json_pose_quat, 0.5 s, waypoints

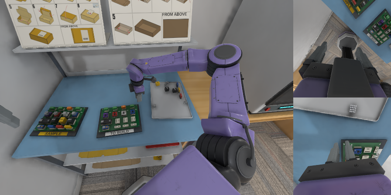R 508 -264 71, 0 0 -100, -96 28 0, 22. L 441 210 309, 0 0 -100, 0 -100 0, 94. Base. Head -35 48. Camera 115 -45 571, 55 -39 -74, -58 -82 0
{"right": {"position": [0.508, -0.264, 0.071], "rotation": [0.000, -0.601, 0.799, -0.001], "gripper": 0.022}, "left": {"position": [0.441, 0.210, 0.309], "rotation": [0.001, 1.000, 0.000, 0.000], "gripper": 0.094}, "base": [0.000, 0.000, 0.000], "head": [-0.615, 0.835]}

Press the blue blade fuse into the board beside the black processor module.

{"right": {"position": [0.500, -0.460, 0.068], "rotation": [0.002, -0.818, 0.575, -0.003]}, "left": {"rotation": [0.000, 1.000, 0.000, 0.000]}}
